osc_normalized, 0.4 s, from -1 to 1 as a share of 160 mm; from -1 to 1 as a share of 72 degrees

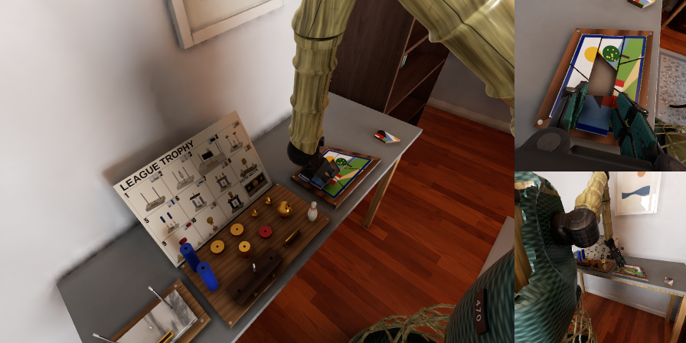R 537 -402 50, -17 -49 -85, -94 33 0, 49. Camera 421 223 755, 35 -58 -74, -90 -44 -8

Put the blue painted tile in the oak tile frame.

[0.005, -0.033, -0.030, -0.006, -0.003, 0.007, 0.26]
